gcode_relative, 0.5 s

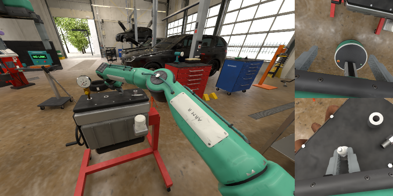R 846 -52 38, 44 -36 -82, -62 -78 0, 16. L 615 237 336, 0 0 -100, 0 -100 0, 110. Camera 143 -28 336, 84 -28 -47, -32 -95 0

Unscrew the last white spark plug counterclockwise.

T1 G91 G1 X-3.2 Y-5.1 Z2.4 A0.3 B-0.4 C39.2 S0.0
T2 G91 G1 X0.5 Y-0.7 Z0.0
